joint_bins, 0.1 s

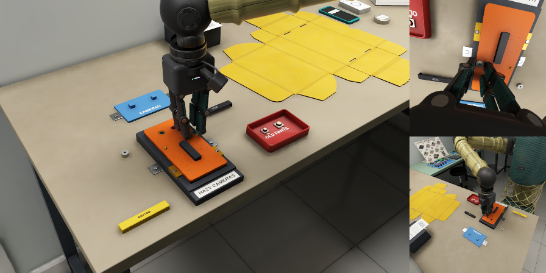R joints 108 20 72 92 -73 -79 -113, 764 50 49, 0 -1 -100, -1 100 -1, 21. Torso joints 471. Base. Camera 205 328 536, 67 -37 -64, -48 -88 1

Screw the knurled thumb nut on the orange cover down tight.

128 128 128 128 128 128 128 19 128 128 128 128
